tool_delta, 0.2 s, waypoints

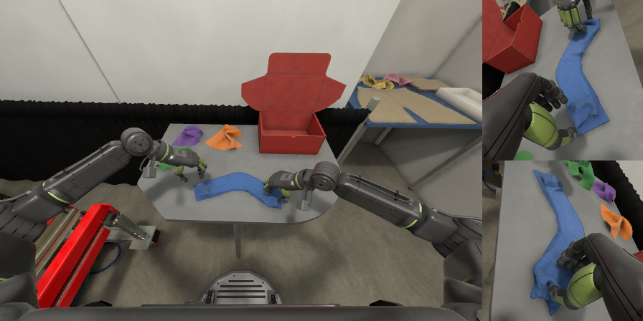R 129 549 312, -3 100 2, -84 -4 54, 34, tips 15 22 124, 21 71 125, 4 71 125, -12 72 122, -28 74 109. L -177 482 351, 0 100 0, -93 0 -37, 40, tips 15 -19 124, 21 -75 125, 4 -74 125, -13 -75 122, -28 -77 109. Base. Head 0 48. Camera 1361, 0 74 67, 100 0 0

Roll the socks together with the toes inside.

R499503500500500500501t500500500i500499500m500500500r500500500l500500500 L500500500500500500501t500500500i500500500m500500500l500499500 B500500500
